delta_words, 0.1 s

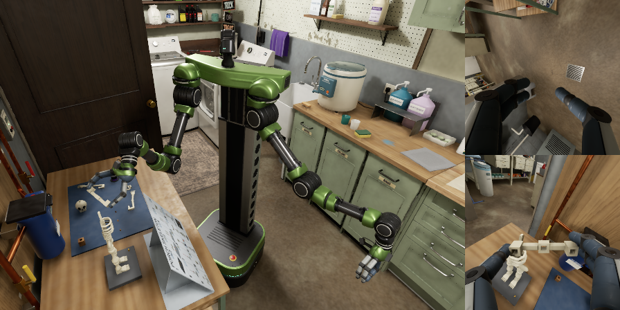R -475 682 743, -59 42 -69, -80 -39 45, 93, tips 0 -57 145, 12 49 147, -12 59 146. L 538 967 603, -46 78 -43, 73 60 32, 40, tips 0 29 146, 12 -28 147, -12 -28 147. Base. Camera 1069, 1 55 83, 100 -2 0

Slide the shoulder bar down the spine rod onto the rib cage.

R right 1 up 12 near 29 tipaway 4 cw 12 tipright 25 close 18t500515501i500494500m500482501 L right 0 open 1t500499500i500500500m500500500 B500500500
